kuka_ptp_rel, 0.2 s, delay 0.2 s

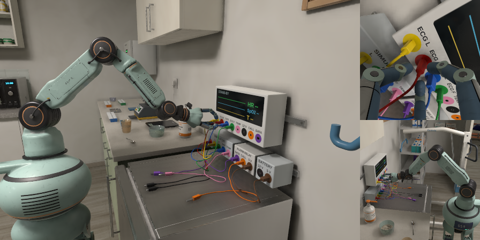R joints 107 44 100 150 40 -95, -181 -736 211, 0 -96 -30, -86 -15 49, 27, tips 0 -21 146, 18 10 147, -19 11 146. Torso joints 281. Base. Camera -1089 -197 483, 90 -36 -24, -37 -93 0

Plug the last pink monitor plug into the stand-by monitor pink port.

PTP_REL {A1 0.63, A2 -3.48, A3 2.16, A4 -2.77, A5 -2.26, A6 1.34}
GRIP(26.7)
SET_middle({middle_x 0.9, middle_y 0.0, middle_z -0.1})
